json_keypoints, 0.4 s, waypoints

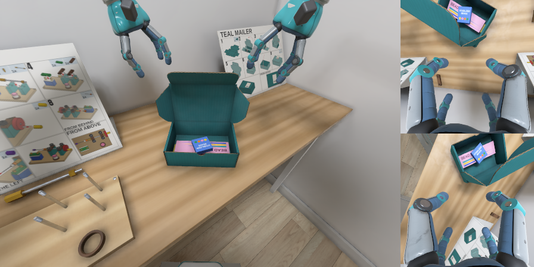R 531 -160 1045, 7 28 -96, 93 32 16, 90, tips 0 -52 123, 52 0 123, 0 52 123, -52 0 123. L 561 137 1043, 4 -28 -96, -96 27 -12, 90, tips 0 52 123, 52 0 123, 0 -52 123, -52 0 123. Base. Head 1 43. Camera 159 1 1168, 73 1 -69, 1 -100 0
{"right": {"points": [523.2, -193.7, 1160.2, 479.8, -177.2, 1036.7, 582.4, -142.0, 1054.2], "thumb": [0.0, -51.6, 123.3], "index": [51.7, 0.0, 123.0], "middle": [0.0, 51.7, 123.1], "ring": [-51.8, 0.0, 123.2]}, "left": {"points": [555.7, 170.7, 1158.6, 508.0, 152.2, 1036.9, 613.1, 122.7, 1049.8], "thumb": [0.0, 51.7, 123.2], "index": [51.8, 0.0, 123.3], "middle": [0.0, -51.6, 123.4], "ring": [-51.9, 0.0, 123.2]}, "base": [0.0, 0.0, 0.000], "head": [0.014, 0.755]}

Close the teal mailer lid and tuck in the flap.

{"right": {"points": [557.1, -151.4, 1149.6, 508.5, -130.0, 1028.7, 614.7, -103.6, 1040.8], "thumb": [0.0, -52.1, 123.1], "index": [51.7, 0.0, 122.8], "middle": [0.0, 51.7, 122.9], "ring": [-51.9, 0.0, 123.1]}, "left": {"points": [561.4, 139.9, 1146.4, 511.6, 121.5, 1025.5, 617.7, 93.8, 1036.2], "thumb": [0.0, 51.9, 123.1], "index": [52.2, 0.0, 123.3], "middle": [0.0, -52.5, 122.8], "ring": [-51.4, 0.0, 122.7]}, "base": [0.1, 0.0, 0.000], "head": [0.012, 0.754]}
